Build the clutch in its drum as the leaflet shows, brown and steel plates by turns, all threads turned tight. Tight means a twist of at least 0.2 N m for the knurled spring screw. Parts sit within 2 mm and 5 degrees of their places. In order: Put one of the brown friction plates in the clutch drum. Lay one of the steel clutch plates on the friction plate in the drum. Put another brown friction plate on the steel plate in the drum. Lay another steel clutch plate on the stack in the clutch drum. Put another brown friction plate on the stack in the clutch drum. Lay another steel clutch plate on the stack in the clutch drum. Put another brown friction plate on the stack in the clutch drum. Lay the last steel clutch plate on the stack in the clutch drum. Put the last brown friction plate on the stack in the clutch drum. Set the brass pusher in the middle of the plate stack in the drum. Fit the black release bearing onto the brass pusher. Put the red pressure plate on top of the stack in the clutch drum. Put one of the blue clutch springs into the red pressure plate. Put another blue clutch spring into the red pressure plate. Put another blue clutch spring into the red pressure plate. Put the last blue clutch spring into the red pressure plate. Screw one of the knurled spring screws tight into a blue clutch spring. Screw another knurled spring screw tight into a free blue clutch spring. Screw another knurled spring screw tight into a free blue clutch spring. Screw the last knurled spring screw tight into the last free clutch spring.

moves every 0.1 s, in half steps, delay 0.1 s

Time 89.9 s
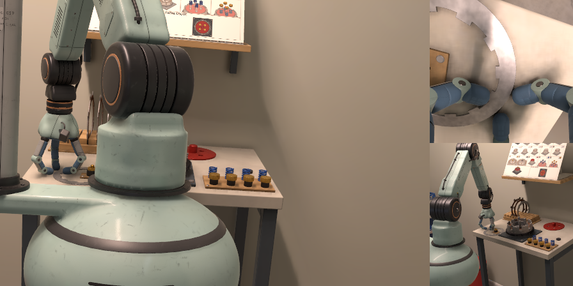C513 R416605583499600500401499512026t500479632i518510633m482510633e443471542

R500504500t500503500i496498500m504498500
R498506501t500499500i500499500m504498500
Rt500500499i498499499m502499499
R500504500t500503498i496497497m503498497
Rt500504498i495497497m503498497
Rt500505499m503497498
Rt500504499
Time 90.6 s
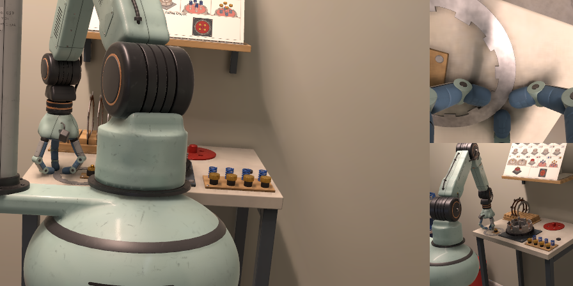C513 R416605583499600500401499512020t500479632i514509632m487509632e443471542

Ri497496498m502496498
hold
R500500500
R500498500502500504500
R503492501501500508500t500504498i498495498m502495498
R504482500502498514500
R506472499503498521500
R507468497502498525500
